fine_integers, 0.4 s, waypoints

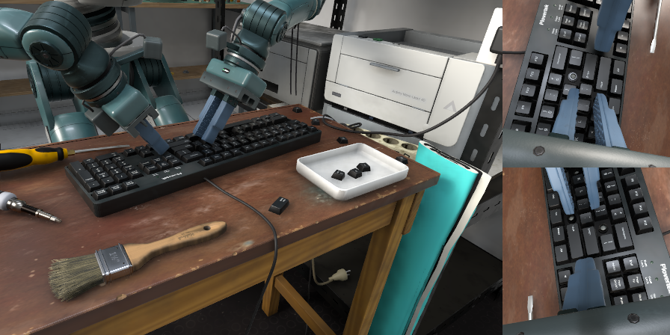R 445 -119 33, 1 57 -82, 100 -1 0, 0. L 455 -37 39, -1 -57 -82, -100 3 -1, 19. Base. Camera 921 -359 289, -64 60 -49, 65 75 7
44502,-11923,3318,-18863,-18694,-5945,0,45525,-3675,3892,18440,-19138,5830,1906,0,0,0

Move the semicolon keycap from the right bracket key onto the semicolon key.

44463,-11940,2920,-18902,-18691,-5860,0,45523,-3703,4534,18446,-19149,5834,1930,-1,-1,0
